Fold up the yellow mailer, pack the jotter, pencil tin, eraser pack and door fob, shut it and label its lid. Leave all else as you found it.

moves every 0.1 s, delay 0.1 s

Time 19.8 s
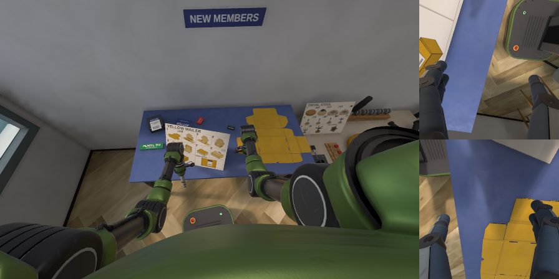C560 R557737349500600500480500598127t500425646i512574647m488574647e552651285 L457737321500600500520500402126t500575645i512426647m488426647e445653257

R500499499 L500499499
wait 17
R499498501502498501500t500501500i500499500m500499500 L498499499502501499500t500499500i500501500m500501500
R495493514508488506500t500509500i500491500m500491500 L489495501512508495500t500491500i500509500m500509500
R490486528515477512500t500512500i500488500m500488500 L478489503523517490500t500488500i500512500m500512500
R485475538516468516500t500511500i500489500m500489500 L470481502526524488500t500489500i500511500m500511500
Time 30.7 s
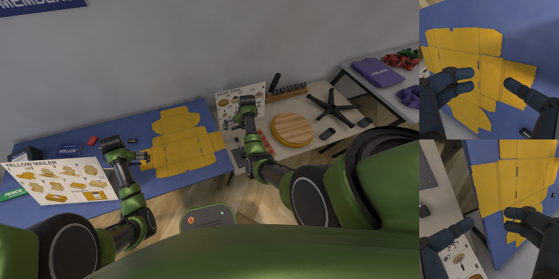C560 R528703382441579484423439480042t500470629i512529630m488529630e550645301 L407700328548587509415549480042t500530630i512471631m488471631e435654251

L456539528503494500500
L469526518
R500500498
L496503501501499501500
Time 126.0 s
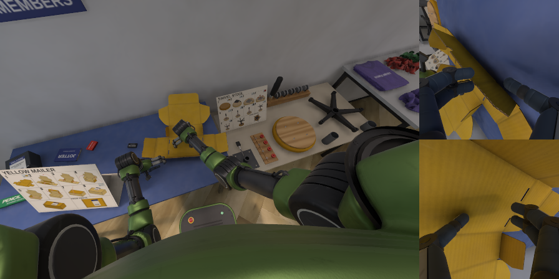C560 R453717368456590500423462448067t500459643i512542645m488542644e519642296 L429712331564569534434572478042t500530629i512471630m488471630e443656237

L491493528500506500500
Rt500481501 L496488526500505501500
Rt500481500 L501488525500506501500
Rt500481500 L505489526499508501500
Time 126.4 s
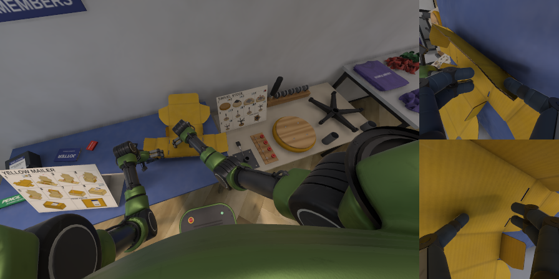C560 R453717367456590500423463448067t500458643i512542645m488542644e519642296 L426709341567569528432572485042t500530630i512471630m488471630e437655249

Rt500480500 L511490525499509501500
L515491523500510501500
L520492517500511501500
Rt500480500 L523494512500511501500
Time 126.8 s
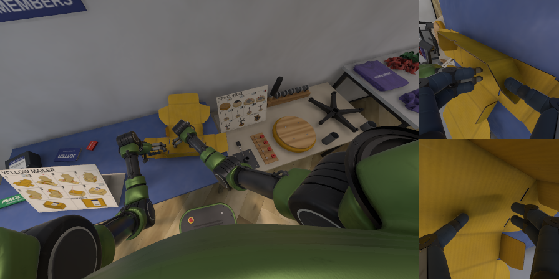C560 R453717367457590500423463448068t500458643i512542645m488542644e520642295 L431705349569570519430571494043t500531630i512471630m488471630e435652260

L526496505500511501500
L527499499500511501500
Rt500479500 L526501493500511501500
L524503489500511501500t500498499
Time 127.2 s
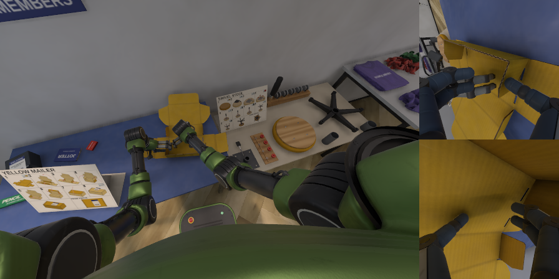C560 R453717367457590500423463449068t500458643i512542645m488542644e519642295 L440704349570571509429570504043t500531630i512471630m488471630e437652261

L522505486500511500500
L519508484499511500500
Rt500478499 L516511482499510500500t500499500
L513513481500510501500
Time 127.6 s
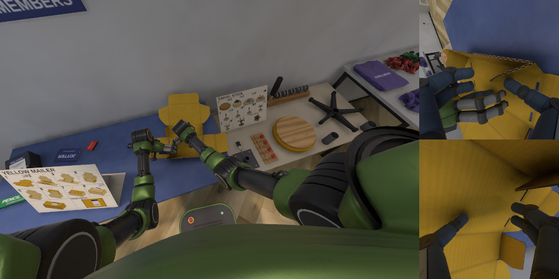C560 R453717367456590500423462448068t500458643i512542645m488542644e519642296 L447706343570572499429569513042t500529629i512471630m488471630e439653258

L510512484500508501500
Rt500478499 L505507491
Rt500478499 L502503497
Lt500501501
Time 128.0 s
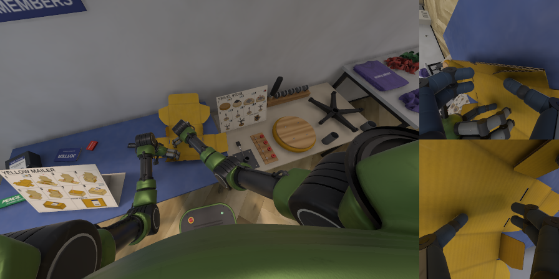C560 R453717367456590500423462448069t500457643i512542645m488542644e519642296 L449709339569572494430569519041t500529629i512471630m488471630e440654255

Rt500478499
hold
L497497506500497499500
L490490514500491499500
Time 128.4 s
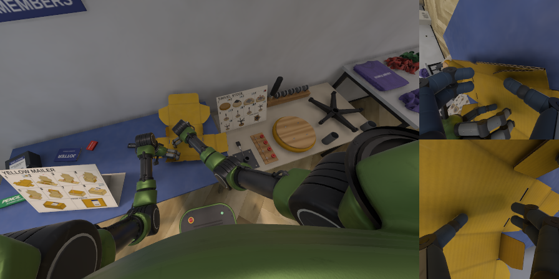C560 R453717367456590500423462448069t500457643i512542645m488542644e519642296 L449709339569572495430569518042t500530630i512471630m488471630e440654255

L482485519500486499500
L474486519500484499500t500501500
L478488508501486497500
Rt500477499 L491489491502491494500
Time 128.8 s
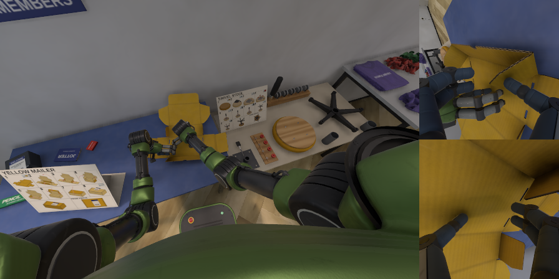C560 R453717367456590500423462449069t500457643i512542645m488542644e519642295 L442704344570571508429570506043t500530630i512471630m488471630e438653257

L503488479504495493500
L507485477504498493500
L505488486503499495500t500499500
L502498499
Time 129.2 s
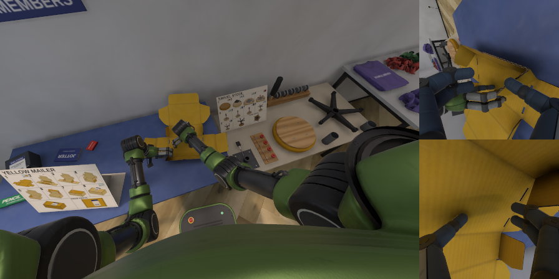C560 R453717367456590500423462448069t500457643i512542645m488542644e519642296 L443699338575565514434575506043t500531630i512471630m488471630e439655249

L500505511
L499505520
L498502524
L498500526
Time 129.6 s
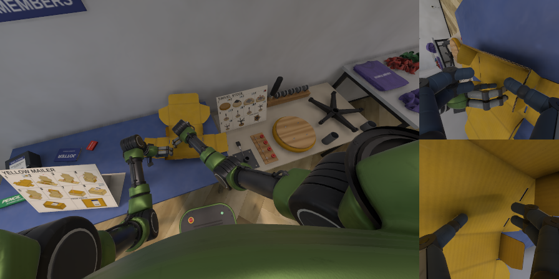C560 R453717367456590500423462448069t500457643i512542645m488542644e519642296 L443699341576563514435576506042t500530630i512471630m488471630e439655250

L499501526
L499503526t500501500
L499505526
L498507525
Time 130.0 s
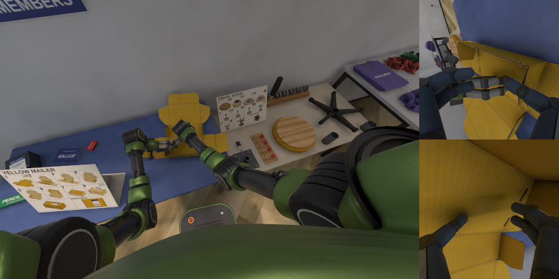C560 R453717367456590500423462448069t500457643i512542645m488542644e519642296 L442700351576564514435576506042t500530629i512471630m488471630e436652260

L499507522
L499505517t500501500
L500497511
L500484506t500502501
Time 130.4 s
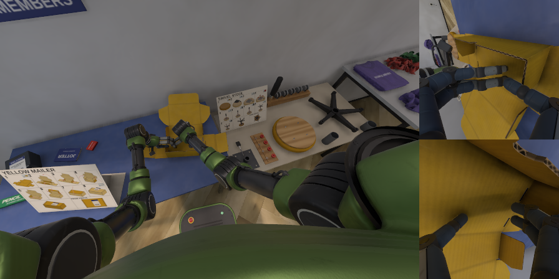C560 R453717367456590500423462448069t500457643i512542645m488542644e519642296 L442701357576564514435576506042t500530629i512471630m488471630e435651266

L491486511502499502500
L475501527506499504500
L460519541508499507500t500499500
L451527549510499508500
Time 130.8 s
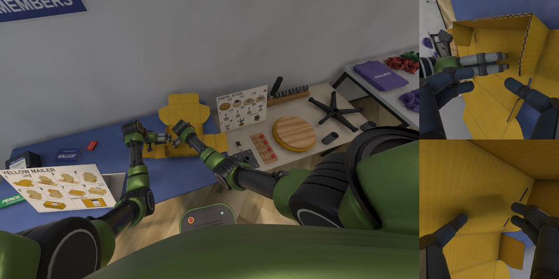C560 R453717367456590500423462448069t500457643i512542645m488542644e519642296 L434700365573566519432573510043t500531630i512471630m488471630e432648272

L449529549510499509500
L448530548509499510500
Rt500478500 L453528542508498509500
L461524533507497507500
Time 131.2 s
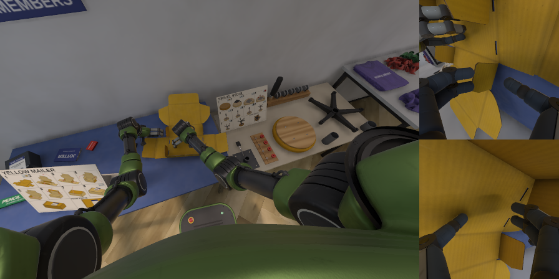C560 R453717367456590500423462449069t500457643i512542645m488542644e520642295 L418709380567570526426565516042t500530630i512471630m488471630e426642283

L474517521505496505500
L487510511503497503500
L496504505
Rt500477499
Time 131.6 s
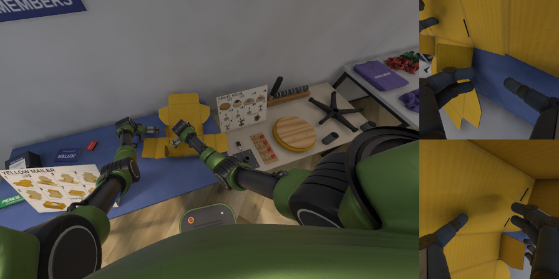C560 R453717367457590500423463449069t500457643i512542645m488542644e520642295 L409715387563571532422561517042t500530630i512471630m488471630e420634292

hold
hold
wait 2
L501502502
hold
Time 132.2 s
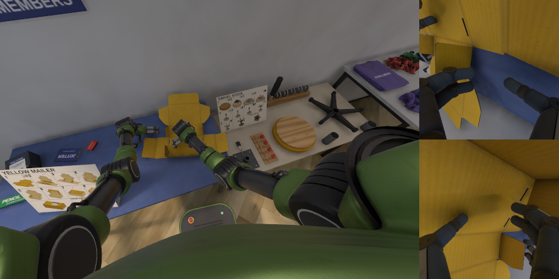C560 R453717367456590500423463449069t500457643i512542645m488542644e519642295 L409715387562571532422560517042t500530630i512471630m488471630e420634292

Rt500477499
L501501501
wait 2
L501507498
L502512496
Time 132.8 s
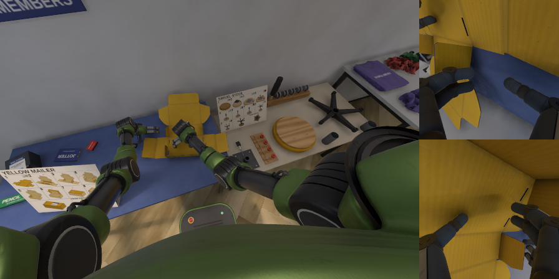C560 R453717367456590500423463449069t500457643i512542645m488542644e519642295 L409715387562571532422560517042t500530630i512471630m488471630e420634293

L502514492
R502515498t500476499 L502512489
R502515494498498504500 L500508484500498500500
R501515489498496504500 L499504480500496500500
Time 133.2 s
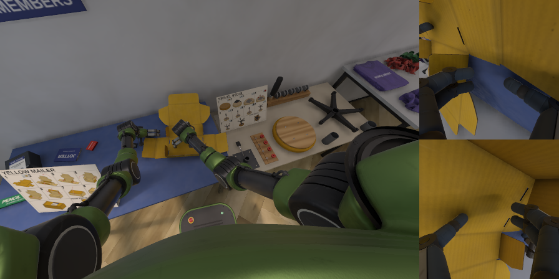C560 R453717367456590500423463449069t500457643i512542645m488542644e519642295 L410719384562571532422560517042t500530630i512471630m488471630e420635291

R501515484497494503500t500477498 L497501476500495500500
R501516479496493503500 L497501471500493500500
R502516477496492503500t500482499 L497501470500493500500
R503517477496492503500t500486500 L497500471500492500500
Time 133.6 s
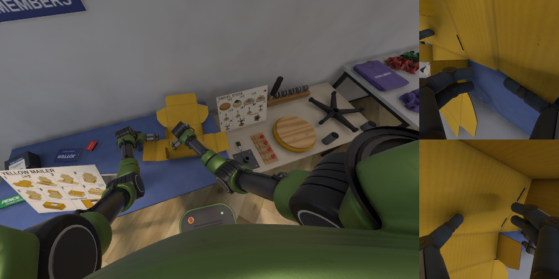C560 R452716362457590498427463442078t500447642i512542645m488542644e521645291 L409720374559571537421560512042t500530630i512471630m488471630e425645276

R503517479495493503500t500490501 L497500475499493500500t500501499
R502517481494495503500t500493501 L497500478499494500500
R502517483494496504500t500496501 L498500483500495500500
R502518485494497504500t500499502 L499500487500496500500t500501500
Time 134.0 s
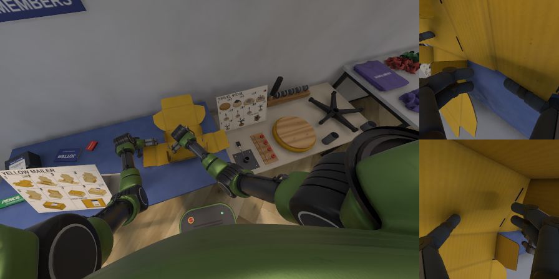C560 R452716358458590496431465436081t500444643i512542645m488542644e522646289 L408720367557572540420560507042t500530629i512471630m488471630e427648269

Rt500502502
Rt500504502 L499500497
R503517493t500506502 L498495506
R503517495t500508502 L498487514500499499500
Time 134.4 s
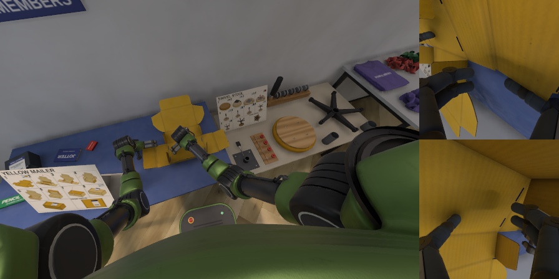C560 R452716357458591495433465434079t500446643i512542645m488542644e523647287 L407719365556572542420560505043t500531629i512471630m488471630e428650266

R502517495t500509502 L506470521501498497500
Rt500509502 L517457524501496494500t500499500
R500516492t500509502 L528453527503495491500
Rt500510502 L534459529504494488500
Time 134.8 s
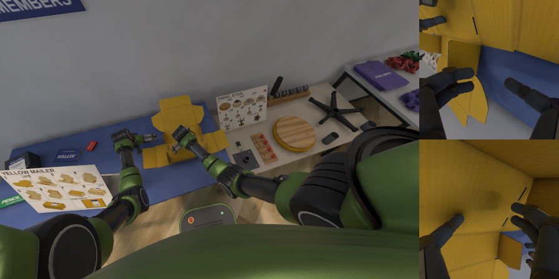C560 R453717358458591495433465435074t500452643i512542645m488542644e523646288 L412706373558568545423564502042t500530629i512471630m488471630e428648269

Rt500509502 L540474534505493488500
L543488538505493489500
L539499534504494491500
Rt500499501 L531504526503495493500
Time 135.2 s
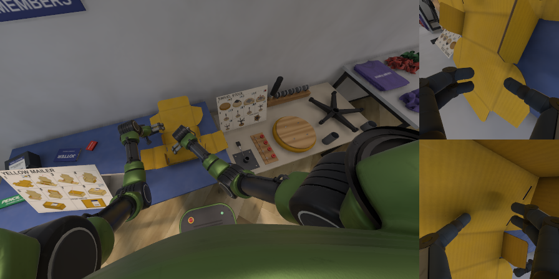C560 R453717357457590494433463435063t500463644i512542645m488542644e523646288 L427699385562557554433574500042t500530629i512471630m488471630e431647274

Rt500497501 L518503514502497496500
Rt500495501
Rt500494502
Rt500493502
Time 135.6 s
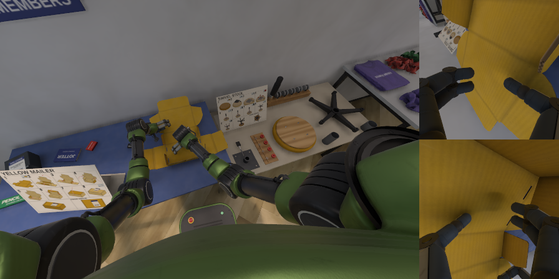C560 R453717357456590493433463435064t500462643i512542645m488542644e523646288 L431700389563554556435576500042t500530629i512471630m488471630e431646275

Rt500493502
Rt500492502 L500501500
Rt500491502
Rt500490502 L500502498500499500500
Rt500489502 L499506494
Rt500489501 L498509491500498500500
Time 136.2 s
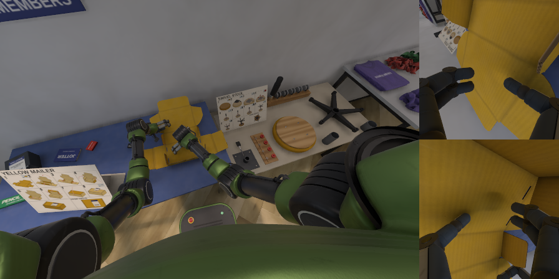C560 R452717357456590493433462435065t500461643i512542645m488542644e523646288 L431701389563554557435576499042t500530629i512471630m488471630e432646275

Rt500488501 L498511489500497500500
Rt500487501 L499506488
L502500485
Rt500487501 L504493483
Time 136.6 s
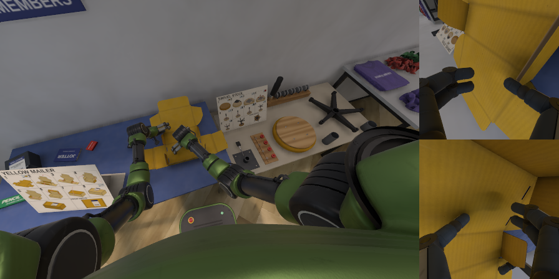C560 R452717357456590493433462436066t500460643i512542645m488542644e523646288 L431703385561554558435576498042t500530629i512471630m488471630e433649270

Rt500486501 L505491481
L506491480
Rt500485501 L506493479
L506496479t500501500
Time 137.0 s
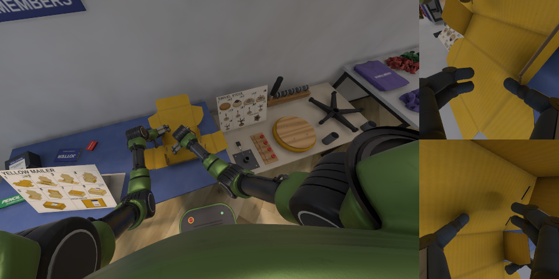C560 R452717357456590493433462436067t500459643i512542645m488542644e523646288 L433700378561554559435576498042t500530629i512471630m488471630e435651263

Rt500485501 L506498478
Rt500484501 L507500478500500499500
L507502478t500501501
Rt500483501 L507504478
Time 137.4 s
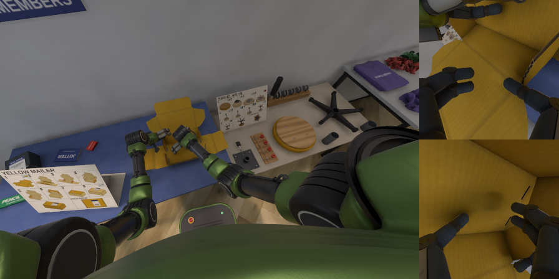C560 R452717357456590493433462436067t500459643i512542645m488542644e523646288 L435699371561553559435576498042t500530629i512471630m488471630e437653255

L506507479t500502501
Rt500483501 L505508483
Rt500482501 L503508490
R504511496
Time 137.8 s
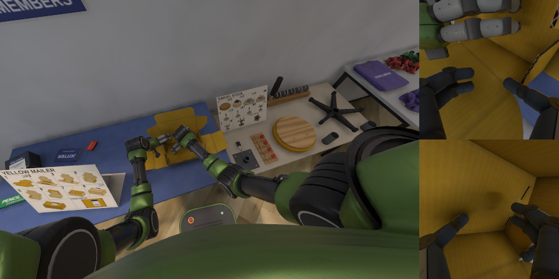C560 R452717357456590493434462435068t500458643i512542645m488542644e523646289 L437701364561553559435576498041t500529629i512471630m488471630e439655249

R507506497 L501505499t500503501
R515497499 L501505500t500504501
R526486503t500483500 Lt500505502
R528479504495510504500t500476499i500509502m500509502 Lt500507502
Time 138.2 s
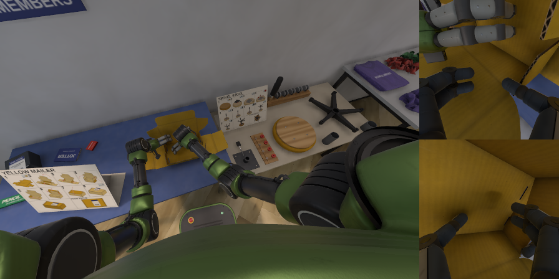C560 R455716357456589491434461436075t500451645i512542645m488542644e527648287 L437701363561554559435576498039t500526628i512471630m488471630e440655248

R520479501491525508500t500483499i500514502m500514502 Lt500508503
R512483497488539511500t500499501 Lt500509503
R508487495486545511500t500508501i500507500 Lt500509503
R507487495486547511500 Lt500509503
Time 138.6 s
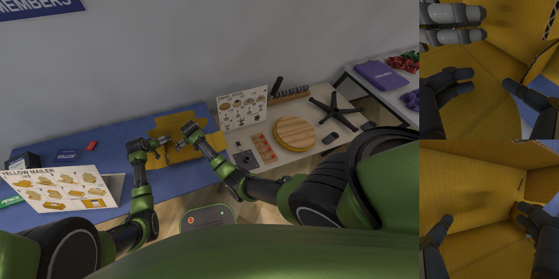C560 R461710357447585496424451458105t500432644i512554647m488554647e530649284 L436701363560554559435576498040t500528628i512471630m488471630e439655248

R507488494485547510500t500505501 Lt500509503
R507488495485547509500 Lt500509503
R507487495484547508500 Lt500510503
R507486495484547508500t500501500
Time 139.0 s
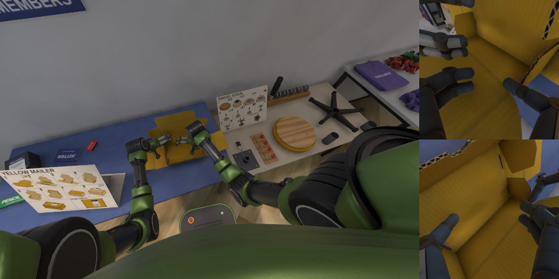C560 R463704356440578518425437522098t500441646i512556646m488556647e535652280 L437701363560554559435576498041t500529629i512471630m488471630e439655248

R507487494483547507500
R507487494482547507500 Lt500510503
R508487495481546506500
R509488495479546505500
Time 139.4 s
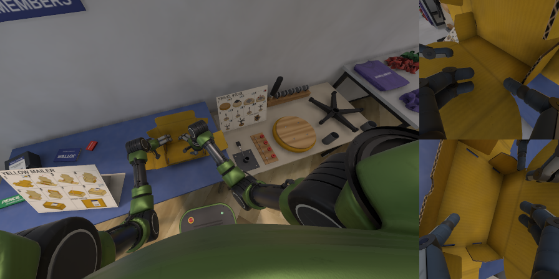C560 R466699354449579535459442571097t500442646i512556646m488556647e538653277 L437701363560554559435576498042t500529629i512471630m488471630e439655248

R509488495478545505500 Lt500510503
R508488495477545504500
R509489495476544504500
R509489495474543504500 Lt500510503
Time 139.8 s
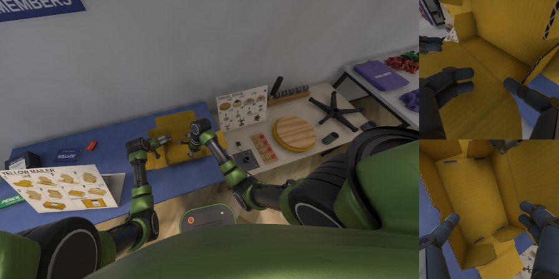C560 R469695352465586537510464593097t500442646i512556646m488556647e538653278 L436701363560554559434575497042t500530629i512471630m488471630e439655248

R510490496473542504500
R510491497472541503500
R511492497470541503500
R510492498469540503500
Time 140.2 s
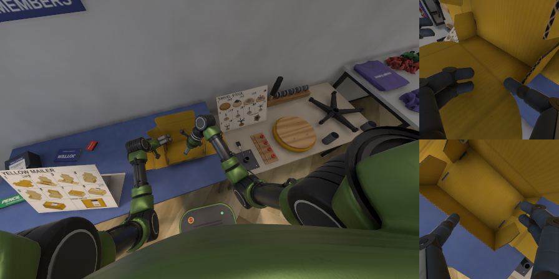C560 R473692351477595521558496581097t500442646i512556646m488556647e539652280 L436701363560554559434575497042t500530629i512471630m488471630e439655248

R511493499468539503500 Lt500511503
R511494500467537504500
R511497500465536504500
R511498501464535505500
